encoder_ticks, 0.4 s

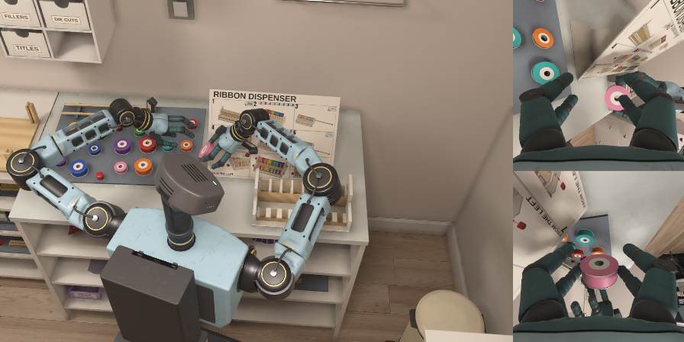R joints 108 14 -103 78 -46 57 44, 485 110 161, -8 59 -81, -99 -16 -1, 66, tips 19 -41 131, 19 41 131, -19 36 132, -19 -33 132. L joints 120 82 -109 120 -70 51 -37, 495 221 192, 48 -56 -67, 14 -71 69, 68, tips 19 42 131, 19 -42 131, -19 -40 132, -19 40 132. Torso joints 569. Base. Camera -611 -408 1544, 60 20 -77, 35 -94 2
3277,2203,872,2930,1525,2702,2544,66,19,-41,131,19,41,131,-19,36,132,-19,-33,132,3410,2983,805,3409,1255,2623,1629,68,19,42,131,19,-42,131,-19,-40,132,-19,40,132,569,0,0,2048

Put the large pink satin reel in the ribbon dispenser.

3393,2253,790,2962,1479,2882,2509,67,19,-42,131,19,41,131,-19,21,130,-19,-18,129,3395,2873,785,3208,1245,2834,1562,67,19,42,131,19,-42,131,-19,-43,131,-19,42,131,569,0,0,2048
